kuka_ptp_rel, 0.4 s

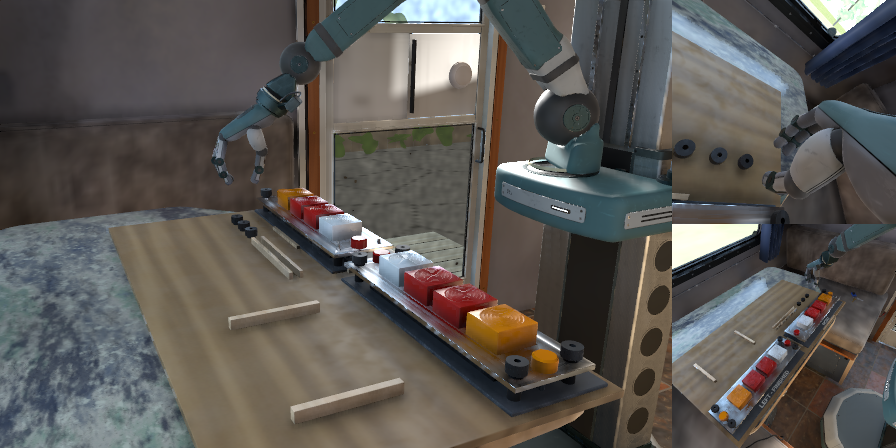R joints 25 28 101 14 0, 614 -245 418, 0 0 -100, 91 -42 0, 32, tips 15 23 124, 24 70 125, 7 71 125. Torso joints 488. Base. Camera 941 862 681, -41 -86 -30, -90 43 0

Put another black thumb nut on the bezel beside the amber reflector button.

PTP_REL {A1 -0.87, A2 4.99, A3 -0.06, A4 -4.85, A5 0.27}
GRIP(32.8)
